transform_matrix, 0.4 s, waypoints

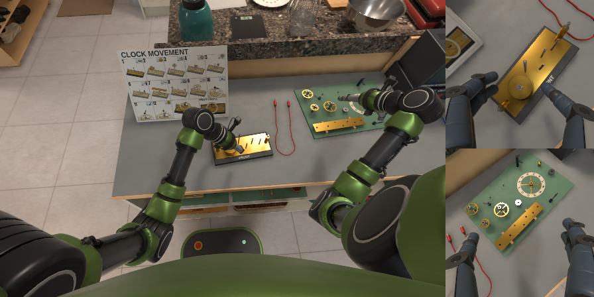R 534 -539 202, 45 -31 -84, -57 -82 0, 126, tips 0 -75 146, 12 74 147, -12 74 147. L 488 -70 101, 41 -29 -87, -74 -66 -13, 67, tips 0 43 145, 12 -41 147, -12 -41 147. Base. Camera 96 -6 822, 44 -3 -90, -7 -100 0
right matrix: 0.686 -0.571 0.450 0.534 -0.480 -0.821 -0.310 -0.539 0.546 -0.003 -0.837 0.202; gripper: 0.126; thumb: 0.000 -0.075 0.146; index: 0.012 0.074 0.147; middle: -0.012 0.074 0.147
left matrix: 0.530 -0.744 0.407 0.488 -0.698 -0.655 -0.289 -0.070 0.482 -0.131 -0.866 0.101; gripper: 0.067; thumb: 0.000 0.043 0.145; index: 0.012 -0.041 0.147; middle: -0.012 -0.041 0.147
base: 0.000 0.000 0.000

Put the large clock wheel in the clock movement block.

right matrix: 0.652 -0.649 0.392 0.551 -0.578 -0.760 -0.297 -0.540 0.491 -0.032 -0.871 0.196; gripper: 0.109; thumb: 0.000 -0.063 0.146; index: 0.012 0.062 0.147; middle: -0.012 0.062 0.147
left matrix: 0.597 -0.669 0.443 0.488 -0.638 -0.730 -0.243 -0.053 0.486 -0.137 -0.863 0.122; gripper: 0.066; thumb: 0.000 0.042 0.145; index: 0.012 -0.041 0.146; middle: -0.012 -0.041 0.146
